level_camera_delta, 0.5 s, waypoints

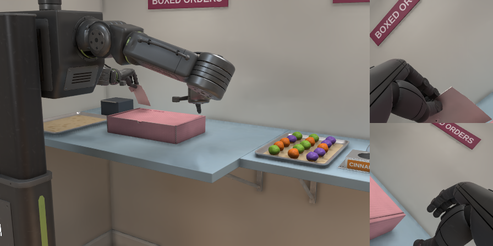R 54 261 1460, 8 77 64, 10 -64 76, 44, tips 12 11 104, 18 67 105, 3 68 105, -11 68 102, -24 70 92. L -207 228 1746, 38 71 60, -38 71 -59, 0, tips 13 -33 104, 19 -41 105, 4 -43 104, -10 -37 102, -23 -40 92. Base. Camera 1262, 0 22 98, 100 0 0

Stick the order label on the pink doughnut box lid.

R501500499500500500499t500500500i500500500m500499500r500500500l500499500 L592503405500499500501t502489496i497507497m500503498r500500500l500500499 B500500500
